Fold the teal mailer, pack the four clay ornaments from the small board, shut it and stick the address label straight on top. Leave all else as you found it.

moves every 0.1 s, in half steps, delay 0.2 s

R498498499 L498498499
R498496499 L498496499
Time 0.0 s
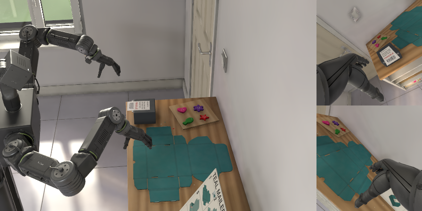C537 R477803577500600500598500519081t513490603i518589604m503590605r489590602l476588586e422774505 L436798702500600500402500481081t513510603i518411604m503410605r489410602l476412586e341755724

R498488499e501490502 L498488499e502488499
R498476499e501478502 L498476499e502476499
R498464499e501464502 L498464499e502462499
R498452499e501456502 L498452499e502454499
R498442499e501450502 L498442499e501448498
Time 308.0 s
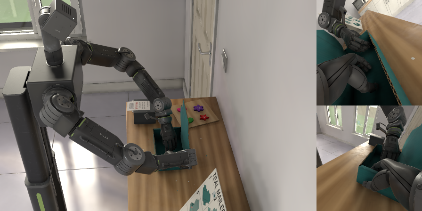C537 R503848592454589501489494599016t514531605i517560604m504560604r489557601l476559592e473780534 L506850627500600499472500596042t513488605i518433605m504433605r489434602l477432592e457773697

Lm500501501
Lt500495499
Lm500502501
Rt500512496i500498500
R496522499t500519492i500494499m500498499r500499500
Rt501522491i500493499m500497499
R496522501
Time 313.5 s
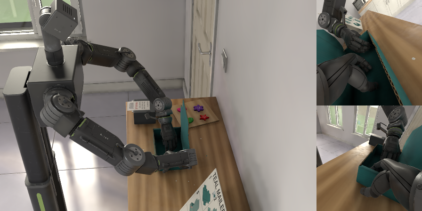C537 R503848592454589501489493599037t512514605i517564605m504563605r489564602l477566592e473780534 L506850627499600499472500596040t513486605i518434606m504434605r489434602l477432592e457773697

R497474497503506482500
R496454495506508471500 Lm499502501
R494438495508508464500e479468406
R495434497507508460500 Li499499500
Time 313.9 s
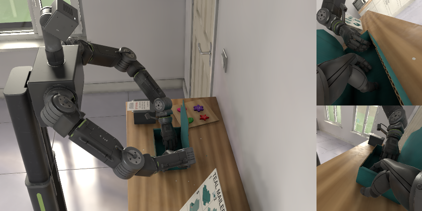C537 R503844592463593503491493599036t513515604i517564605m504563605r489564602l477566592e471779525 L507850627499600499472500596040t513487605i518435606m504435605r489434602l477432592e457773697

R495432497505510461500
R496434493501518466500
R496436485499526473500 L495522506m499501501
R495444476497534482500 L495506506i500498500e503494503
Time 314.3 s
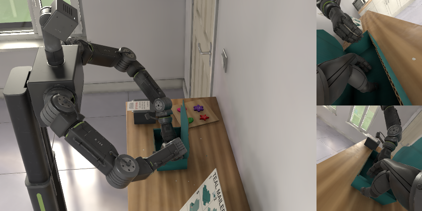C537 R503833591487599507496492600036t513515604i517564605m504563605r489564602l477566592e468772510 L506850626499600499472500596040t513487605i517435606m503435605r489434602l477432592e457773697

R494452471497538490500 L495482506
R491456469498540494500 L495448504m500501501
R489456470498542494500 L490416501t500501500i500500499
R485456469496542495500 L481398506t500502500i500501500m501499499
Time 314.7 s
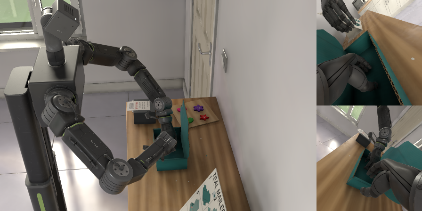C537 R503823586497600507517494598036t513515604i517564605m504563605r489564602l477566592e462766499 L506847627498600500472500596038t512485605i517433605m503435606r489434602l477432592e458770699

R485458469496542495500 L474394512
R489470476497530497500 L473400520e485446542
L475412528e481450541
L482440524
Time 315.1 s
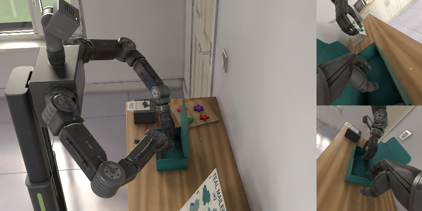C537 R501816580502600505540495592036t513515604i517564605m504563605r489564602l477566592e457762492 L503829629499600500472500596040t512486605i517434605m504435605r489434602l477432592e455761707

L489470513
hold
hold
hold
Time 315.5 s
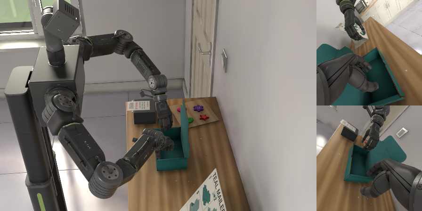C537 R502816580502600505542495591036t513515604i517564605m504563605r489564602l477566592e457762492 L501822632499600500472500596040t512486605i517434605m504435605r489434602l477432592e453756711

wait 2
R496500499
hold
R496500499
hold
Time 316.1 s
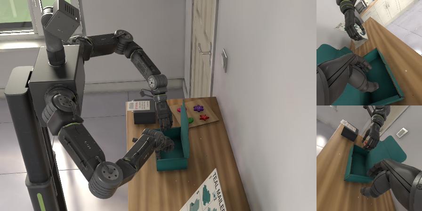C537 R501816580502600505541495591036t513515604i517564605m504563605r489564602l477566592e456762492 L501822632498600500472500596040t512486605i517434605m504435605r489434602l477432592e453756710

hold
R482490472500514500500 L501498533500488500500
R466478441500524500500 L506498565500476500500
R447470411500526500500 L508498593500466500500
R437468395500518500500 L510498605499460498500
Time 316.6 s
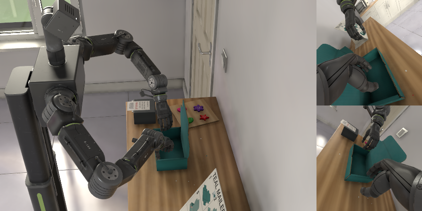C537 R500815577502600505545495589036t513515604i517564605m504563605r489564602l477566592e452760488 L501822634498600500469499595040t512486605i517434605m504434605r489434602l477432592e450755713

R434468388500512500500 L512500615501458498500
R434468386500510500500 L520502621502458499500
R436468385500508500500 L532504620502460499500e460482526
R434470386499508502500 L548504615502462499500e477486515
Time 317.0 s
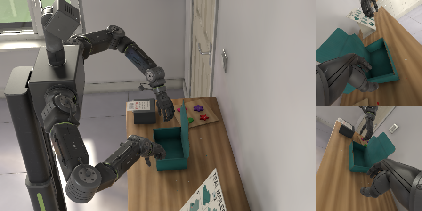C537 R490809559504600505555494583036t513515604i517564605m504563605r489564602l477566592e434747476 L503821653499600499447500585040t512486605i517434605m504434605r489434602l477432592e439753721

R434468386499508502500 L567502603502464499500e499492502
R436468392499510502500e379406499 L580500596502466499500
R439470420500518500500 L584500582501470498500
R447476455500526500500 L577500572501474498500
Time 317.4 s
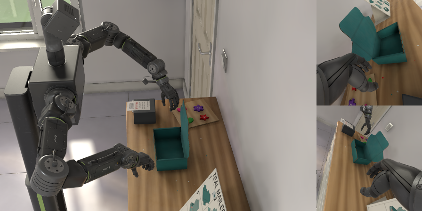C537 R479804539504600504559494580036t513515604i517564605m504563605r489564602l477566592e412729473 L513822673498600499429499571040t512486605i517434605m504434605r489434602l477432592e437751722

R464484483501522502500 L551500546501484498500
R482492495 L525500522
hold
hold
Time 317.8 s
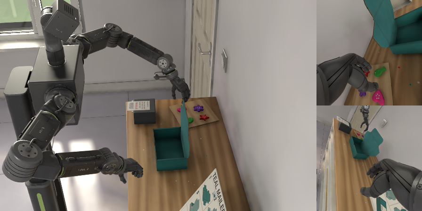C537 R471800531504600504569494572036t513515604i517564605m504563605r489564602l477566592e401721475 L524822684499600499420500560040t512486605i517434605m504434605r489434602l477432592e441752720

R498500499
L498498501
hold
L498498501 B501503495
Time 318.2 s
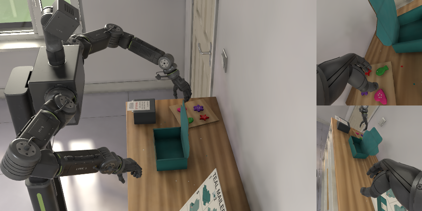C537 R471800531503600504569495572036t513515604i517564605m504563605r489564602l477566592e401721475 L525822684499600500420500560040t512486605i517434605m504434605r489434602l477432592e441752720

B503512481
B506523464
B508529454
B507527457
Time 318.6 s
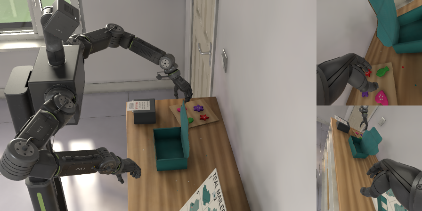C537 R468800530504600504572494569036t513515604i517564605m504563605r489564602l477566592e395721479 L528822681500600500422499563040t512486605i517434605m504434605r489434602l477432592e449752722

B505518472
hold
hold
hold
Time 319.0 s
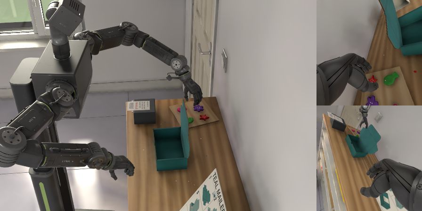C537 R464799536504600503579495561036t513515604i517564605m504563605r489564602l477566592e386721487 L539823679499600499429500571040t512486605i517434605m504434605r489434602l477432592e461752725

hold
hold
hold
R500498506
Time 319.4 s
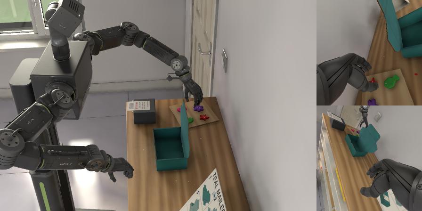C537 R463800532504600504579494561036t513515604i517564605m504563605r489564602l477566592e386721487 L538822676500600500429499570040t512486605i517434605m504434605r489434602l477432592e460752724

hold
hold
hold
hold
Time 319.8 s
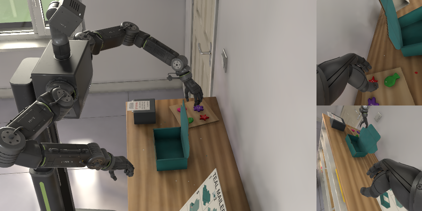C537 R463800534504600503579495562036t513515604i517564605m504563605r489564602l477566592e387721487 L538822678499600500429500570040t512486605i517434605m504434605r489434602l477432592e460752725

hold
hold
Lt500503500i500497500m500499500
Lt500509501i501490501m500493501r500509498l501505500
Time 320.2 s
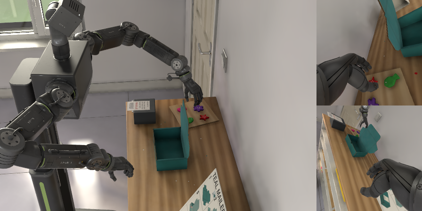C537 R463800533504600504579495562036t513515604i517564605m504563605r489564602l477566592e387721487 L538822677500600500429500570040t512486605i517434605m504434605r489434602l477432592e460752724

Lt500517500i502483500m501485501r501527482l503519495
Lt501520498i502483499m502480500r502531465l505534479
Lt501516498i502486498m502482499r503522461l504530464
Lr502507471l503516467
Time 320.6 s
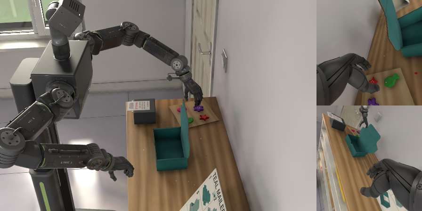C537 R463800533504600504579495562036t513515604i517564605m504563605r489564602l477566592e387721487 L538822677500600500429500570063t512498605i519421606m504424606r489453593l478445590e460752724

hold
Lm500499500l500498493
L498500499t500494501i500502501m500502500r500500498l500499496
L493510496505506494500t500488501i500508501m500508500
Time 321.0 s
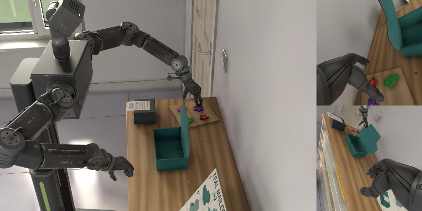C537 R463800534504600503579495562036t513515604i517564605m504563605r489564602l477566592e387721487 L538822678500600500429500570081t513510603i520411604m506410605r492466557l482468554e460752724

L488522493509512489500t500485501i500512501m500512500
L485532490512518484500t500488500i500512500m500512500
L484536488513520482500t499495500i500510500m500511500
L484536488513520482500t499497500i500504500m500505500
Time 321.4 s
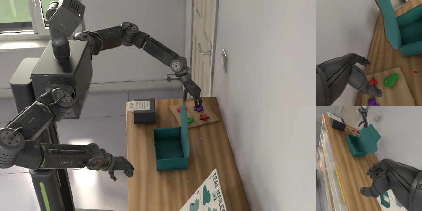C537 R463800534504600504579495562036t513515604i517564605m504563605r489564602l477566592e387721487 L538825677504600503432500573065t513498605i520421606m506419605r492466556l482467551e460753724

L484534488513520482500t500498500i500501500m499500500
L488526493511514487500t500499500i500501500m500502500
hold
Li500502500
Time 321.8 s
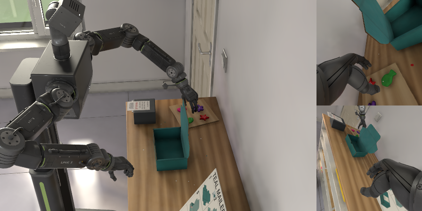C537 R463800534504600503579495562036t513515604i517564605m504563605r489564602l477566592e387721487 L535831675515598511441500581055t513493605i520427605m505426605r492466556l482467551e459756724

hold
hold
L496526499
L496552499
L496570499
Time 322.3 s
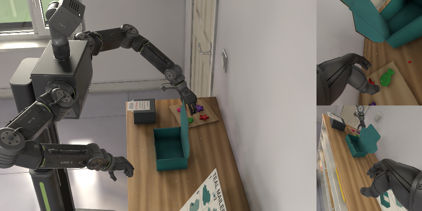C537 R463800534504600504579495562036t513515604i517564605m504563605r489564602l477566592e387721487 L535832675517598512443500582052t513493605i520429605m505428605r492466556l482467551e459756724

L498568501
L498558501
L496546501
L496528501
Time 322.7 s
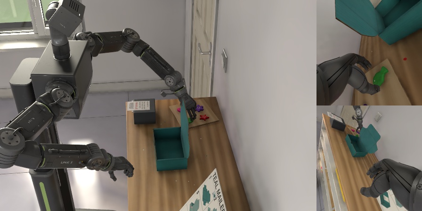C537 R463800533504600503579495562036t513515604i517564605m504563605r489564602l477566592e387721487 L535844675517598512443500582052t513493605i520429605m505428605r492466556l482467551e461762720

hold
L498504501
hold
hold
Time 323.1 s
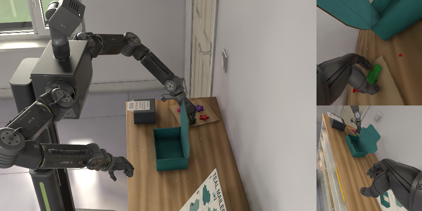C537 R463800533504600504579495562036t513515604i517564605m504563605r489564602l477566592e387721487 L535848675517598512443501582052t513493605i520429605m505428605r492466556l482467551e461764719

Lt500498500i500503500m500503500
Lt500496500i500505500m500505500
Lt500496500i500505500m500505500
Lt500495500i500505500m500505500
Lt500496500i500505500m500505500
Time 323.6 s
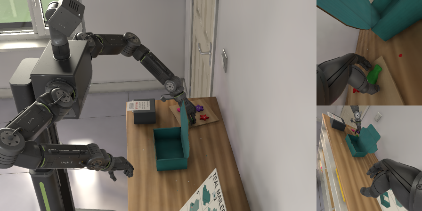C537 R463800533504600504579495562036t513515604i517564605m504563605r489564602l477566592e387721487 L535848674518598511443501582048t513491605i520430605m505432605r492466556l482467551e461764719

Lt500496500m500505500
Lt500496500i500505500m500505500
Lt500496500m500505500
Lt500496500m500505500
